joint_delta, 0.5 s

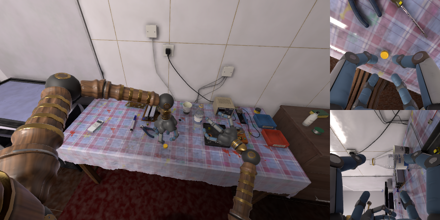R joints -41 3 60 107 73 -57 159, 738 -216 904, 82 57 -2, -41 57 -71, 126, tips 0 -73 179, 73 0 179, 0 73 179, -73 0 179. L joints 32 93 -109 107 -92 71 58, 612 80 858, 0 0 -100, 96 -28 0, 54, tips 0 37 179, 36 0 179, 0 -37 179, -36 0 179. Torso joints 278. Camera 99 12 1533, 75 11 -66, 14 -99 0

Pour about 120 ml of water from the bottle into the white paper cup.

R498601502387457503423501t500500500i500500499m500501500r499500500 L484463459478456475514501i501500500m500499500r499500500
